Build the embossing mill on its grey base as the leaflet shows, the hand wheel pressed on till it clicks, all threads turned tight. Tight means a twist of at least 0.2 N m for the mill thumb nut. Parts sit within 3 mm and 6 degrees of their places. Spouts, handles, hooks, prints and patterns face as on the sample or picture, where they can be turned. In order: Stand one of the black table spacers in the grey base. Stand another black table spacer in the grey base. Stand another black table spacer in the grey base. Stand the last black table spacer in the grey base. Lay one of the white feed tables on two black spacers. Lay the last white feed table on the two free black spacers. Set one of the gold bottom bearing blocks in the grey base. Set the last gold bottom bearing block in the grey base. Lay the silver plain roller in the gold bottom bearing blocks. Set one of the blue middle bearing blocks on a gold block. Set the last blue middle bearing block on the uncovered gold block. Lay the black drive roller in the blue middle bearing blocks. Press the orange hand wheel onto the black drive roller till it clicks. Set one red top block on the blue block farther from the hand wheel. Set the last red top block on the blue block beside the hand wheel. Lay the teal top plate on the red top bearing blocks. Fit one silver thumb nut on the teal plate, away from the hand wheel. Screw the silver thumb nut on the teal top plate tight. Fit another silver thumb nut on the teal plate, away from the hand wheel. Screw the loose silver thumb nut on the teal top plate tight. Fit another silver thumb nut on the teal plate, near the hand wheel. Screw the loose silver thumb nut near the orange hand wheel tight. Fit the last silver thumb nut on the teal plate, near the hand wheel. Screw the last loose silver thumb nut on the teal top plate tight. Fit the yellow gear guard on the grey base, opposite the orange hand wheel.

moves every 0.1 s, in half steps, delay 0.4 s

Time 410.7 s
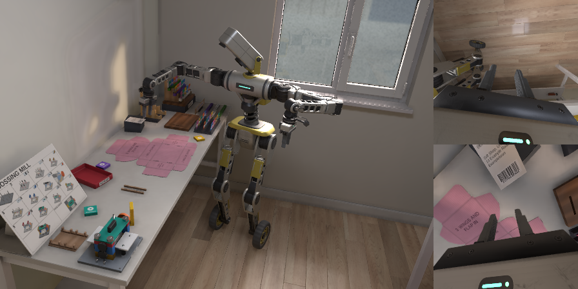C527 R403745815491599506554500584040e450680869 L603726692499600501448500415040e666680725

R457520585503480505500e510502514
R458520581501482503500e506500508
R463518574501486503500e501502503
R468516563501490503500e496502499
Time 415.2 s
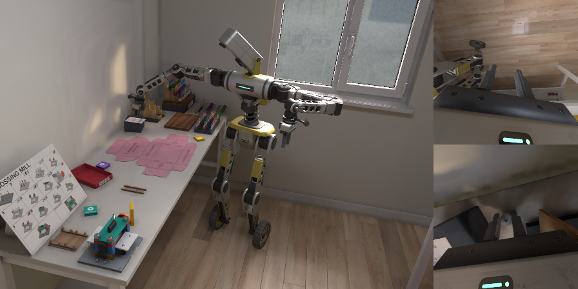C527 R378772865483598505525500597024e450682868 L603725692499600501448500415040e666680724

R525444456500498500500
R530452441500496500500
R537462428500492500500
R539472420500484500500
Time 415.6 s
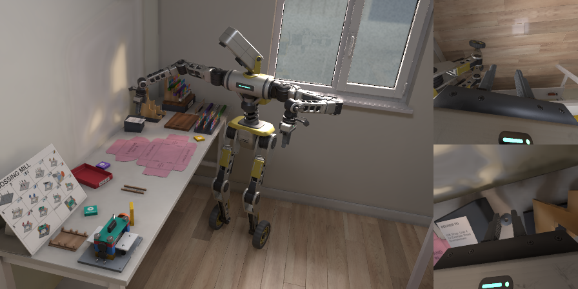C527 R381757862483598504525500597024e456679877 L603726692499600501448500415040e666680725

R537480420500472500500
R536486424499464497500
R538492424499458497500
R538494424500456500500
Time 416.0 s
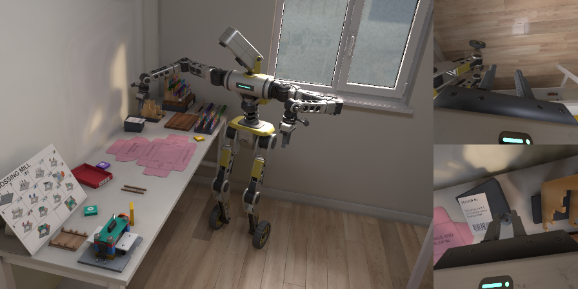C527 R388749849482598504520500598024e459677880 L603726692499600501448500415040e666680725

R536492425500456500500
R536492425498456499500
R537494426498454499500
R537494426500454500500
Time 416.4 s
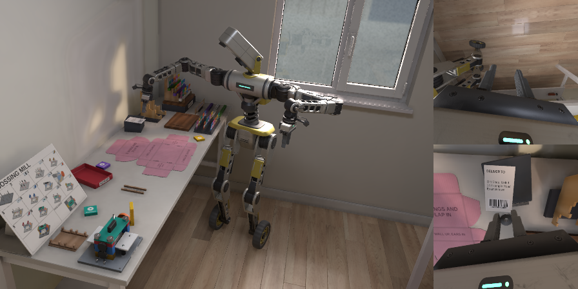C527 R397746829482598498487500599024e458676879 L603726692499600501448500415040e666680725

R537492428500456500500
R537492426501456498500
R537492426501456498500
R537494426500456500500
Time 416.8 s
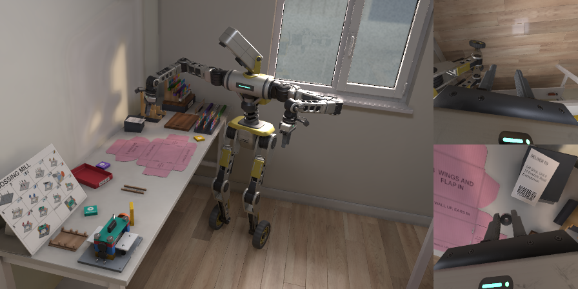C527 R405744813484598492454500589024e455677875 L603726692499600501448500415040e666680725

R537494426498456499500
R537492428500456500500
R537492428500456500500
R537492428498456499500
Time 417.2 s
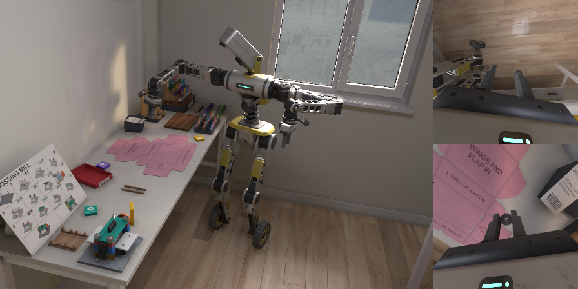C527 R412742799487598488430500571024e451678870 L603726692499600501448500415040e666680725

R534494436500460500500
R529494446500466500500
R519494462498476499500
R512496477500486500500
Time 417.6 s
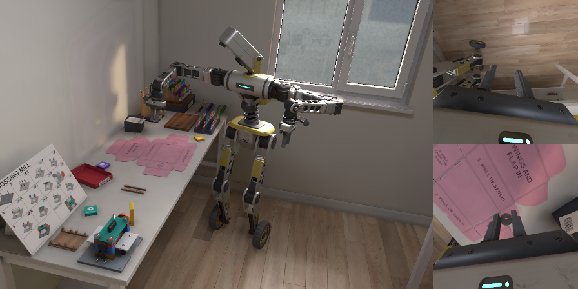C527 R422741780493598483408500539024e445681859 L603726692499600501448500415040e666680725

R506498489
hold
hold
hold
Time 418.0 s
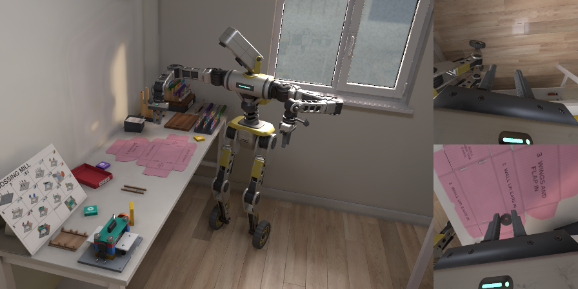C527 R427740771496598482402500521024e442682852 L603726692499600501448500415040e666680725

B500500505
B500500518
B500500535
R503500499500498500500 L502500501 B500500549
R501500496 L504500501 B500500558
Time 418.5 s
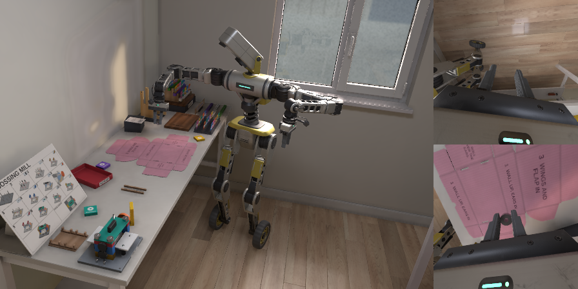C527 R427739770496598482402500520024e442682851 L603726692499600501448500414040e667680725

B500500561
B500500558
B500500547
B500500532
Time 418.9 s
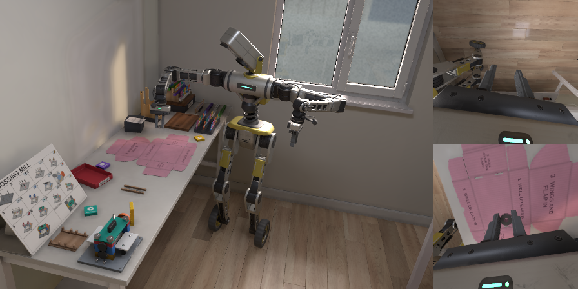C527 R434740751499598482400500506024e437682833 L619725698499600501461500408040e678680740

R499500502 L498500499 B500500514
R498500503 L497500498 B503500502
B509500498
B515500499
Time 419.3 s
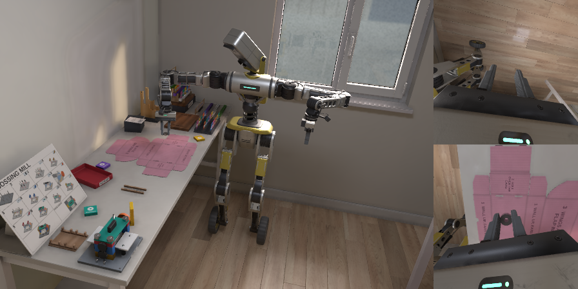C527 R444740732502598482400500491024e435682813 L635726707499600500475500403040e687680757

B522500500
B529500501
B535500501
B540500500
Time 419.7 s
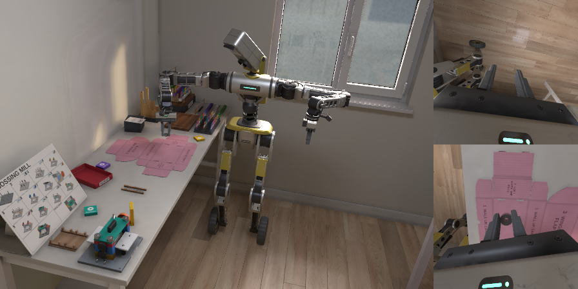C527 R443739729502598482400500491024e435682810 L635725704499600500475500403040e686680754

B545500500
B550500500
B555500500
B559500500
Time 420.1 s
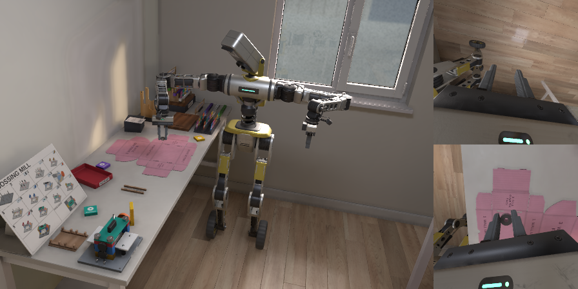C527 R440740714502598482400500490024e431682796 L631725689499600500475500403040e682680739

B562500501
B565500501
B568500500
B570500500
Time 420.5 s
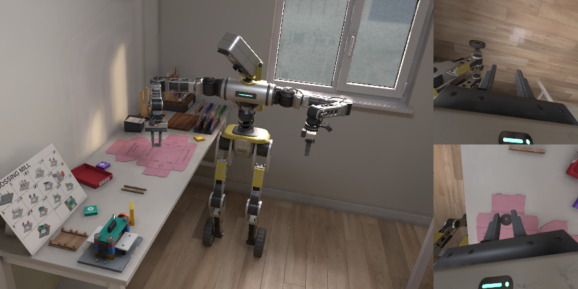C527 R434740691502598482400500490024e425682772 L625725666499600500475500403040e676680716

B571500501
B571500501
B570500500
B570500500
